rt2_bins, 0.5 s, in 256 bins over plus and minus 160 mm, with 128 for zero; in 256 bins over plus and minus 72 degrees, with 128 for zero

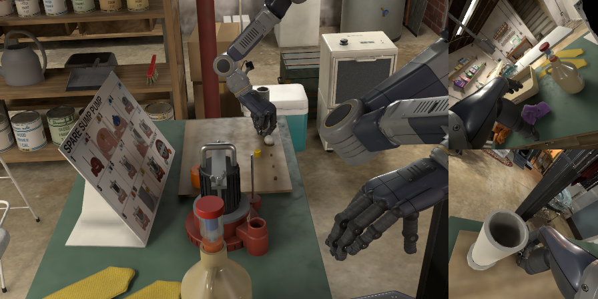R 319 -424 25, 0 0 -100, -76 64 0, 7, tips 15 35 124, 24 60 126, 6 53 125, -10 42 56, -22 42 51. L 389 427 312, 26 8 -96, -96 1 -26, 96, tips 15 12 123, 21 -106 124, 4 -106 125, -13 -107 122, -28 -104 102. Base. Camera 670 916 789, -14 -85 -51, -98 19 -5

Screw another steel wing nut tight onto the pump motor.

0 138 146 184 128 128 131 255 128 128 128 127 127 127 128 128 128 128 129 128 128 128 128 128 128 128 128 128 128 0 128 128 128 128 128 128 128 128 128 128 128 128 128 128 128 128 128 128
